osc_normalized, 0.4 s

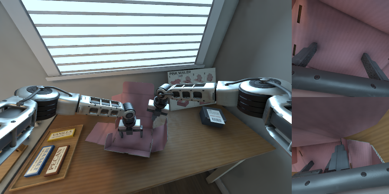R 523 -17 95, 8 20 -98, -8 -98 -20, 0. L 450 110 15, 1 0 -100, 8 -100 0, 104. Base. Camera 124 5 545, 80 5 -59, 6 -100 0

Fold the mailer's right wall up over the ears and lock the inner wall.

[-0.285, 0.026, -0.068, -0.004, -0.104, -0.005, 1.00, -0.016, 0.026, 0.232, -0.011, 0.002, 0.107, -0.90, 0.001, -0.001, -0.001]
